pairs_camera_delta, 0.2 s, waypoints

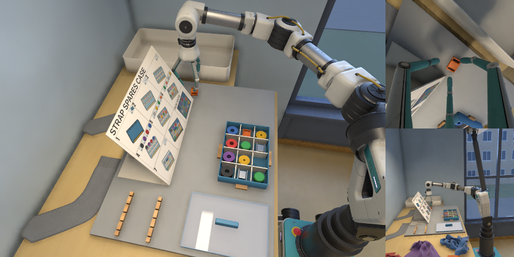R -9 -197 1108, 4 62 78, 100 4 -8, 61, tips 0 -37 200, 32 18 199, -32 18 199. Base. Camera 816, -3 -61 -79

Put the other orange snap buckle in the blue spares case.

position x=-2 y=+2 z=+3 rotation rx=+0.2 ry=-0.2 rz=+0.3 grip=+1 thumb thumb_x=+0 thumb_y=+0 thumb_z=+0 index index_x=+0 index_y=+0 index_z=+0 middle middle_x=+0 middle_y=+0 middle_z=+0 | base forward=+0 left=+0 turn_left=+0.0
